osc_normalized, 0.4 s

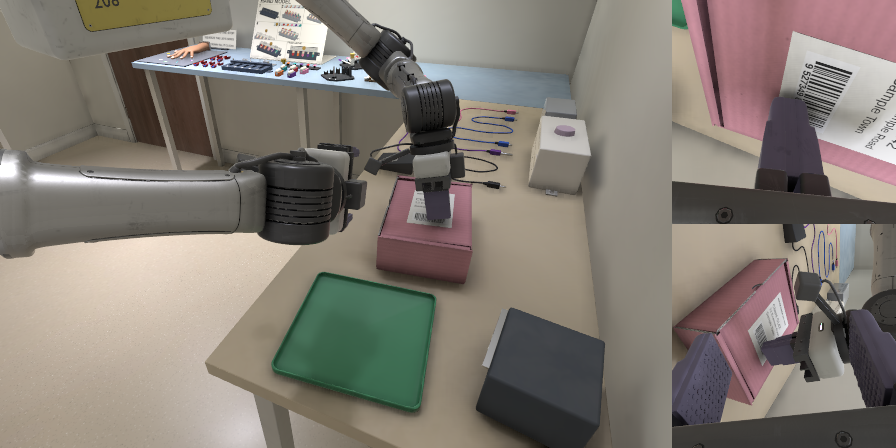R 433 25 196, -36 84 -40, -16 37 91, 80. L 511 191 96, 31 -13 -94, -35 91 -24, 0. Base. Camera 731 -339 464, -53 62 -58, 77 64 -2

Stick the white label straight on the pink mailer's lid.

[-0.002, -0.004, 0.000, 0.000, 0.000, 0.000, -0.70, 0.002, -0.003, -0.050, 0.000, 0.000, 0.000, 1.00, 0.000, 0.000, 0.000]
